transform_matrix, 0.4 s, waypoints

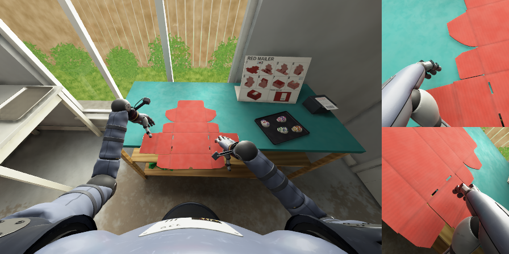R 405 -161 836, -11 -2 -99, 97 21 -12, 96, tips 15 -36 107, 21 130 107, 4 130 108, -13 130 104, -31 125 83. L 542 216 869, -35 -41 -85, -88 -17 44, 96, tips 15 26 115, 21 -120 115, 4 -121 117, -13 -118 115, -28 -115 94. Base. Head 0 53. Camera 125 0 1449, 60 0 -80, 0 -100 0
right matrix: -0.208 0.972 -0.113 0.405 0.978 0.207 -0.023 -0.161 0.001 -0.116 -0.993 0.836; gripper: 0.096; thumb: 0.015 -0.036 0.107; index: 0.021 0.130 0.107; middle: 0.004 0.130 0.108; ring: -0.013 0.130 0.104; little: -0.031 0.125 0.083
left matrix: 0.326 -0.879 -0.347 0.542 -0.898 -0.173 -0.405 0.216 0.296 0.444 -0.846 0.869; gripper: 0.096; thumb: 0.015 0.026 0.115; index: 0.021 -0.120 0.115; middle: 0.004 -0.121 0.117; ring: -0.013 -0.118 0.115; little: -0.028 -0.115 0.094
base: 0.000 0.000 0.000
head: 0.000 0.921

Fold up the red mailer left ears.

right matrix: -0.303 0.944 -0.130 0.345 0.953 0.301 -0.036 -0.120 0.005 -0.135 -0.991 0.837; thumb: 0.014 -0.036 0.106; middle: 0.004 0.129 0.108; little: -0.031 0.125 0.084
left matrix: 0.653 -0.660 -0.372 0.578 -0.651 -0.237 -0.721 0.217 0.387 0.713 -0.584 0.882; thumb: 0.015 0.017 0.121; index: 0.021 -0.102 0.125; middle: 0.004 -0.101 0.125; ring: -0.012 -0.105 0.122; little: -0.028 -0.103 0.103
